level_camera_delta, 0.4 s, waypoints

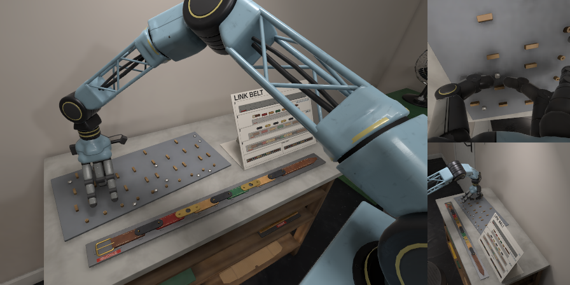R -351 605 585, 2 100 -5, 39 -5 -92, 17, tips 0 -21 157, 30 124 157, 0 19 160, -30 124 157. Camera 633, 3 59 81, 100 -6 0

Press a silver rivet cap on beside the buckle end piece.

R499509500501500500501t500500500i500500500m500500500r500500500
